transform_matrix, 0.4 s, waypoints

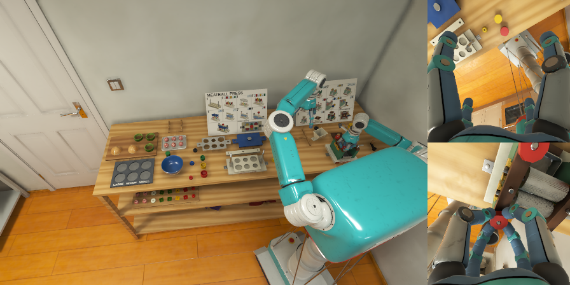R 378 -362 125, 0 1 -100, -65 -76 -1, 18, tips 0 -15 122, 15 0 122, 0 16 122, -16 0 122. L 469 -40 417, 0 0 -100, -1 -100 0, 126, tips 0 73 123, 73 0 123, 0 -73 123, -73 0 123. Base. Camera -163 640 1211, 62 -21 -76, -36 -93 -4
right matrix: 0.764 -0.646 -0.005 0.378 -0.646 -0.764 0.011 -0.362 -0.011 -0.006 -1.000 0.125; gripper: 0.018; thumb: 0.000 -0.015 0.122; index: 0.015 0.000 0.122; middle: 0.000 0.016 0.122; ring: -0.016 0.000 0.122
left matrix: 1.000 -0.007 0.005 0.469 -0.007 -1.000 0.001 -0.040 0.005 -0.001 -1.000 0.417; gripper: 0.126; thumb: 0.000 0.073 0.123; index: 0.073 0.000 0.123; middle: 0.000 -0.073 0.123; ring: -0.073 0.000 0.123
base: 0.000 0.000 0.000

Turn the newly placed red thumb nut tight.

right matrix: 0.990 -0.142 -0.008 0.377 -0.142 -0.990 0.015 -0.362 -0.010 -0.013 -1.000 0.125; gripper: 0.026; thumb: 0.000 -0.020 0.122; index: 0.020 0.000 0.123; middle: 0.000 0.021 0.123; ring: -0.021 0.000 0.122
left matrix: 1.000 -0.007 0.005 0.468 -0.007 -1.000 0.001 -0.040 0.005 -0.001 -1.000 0.417
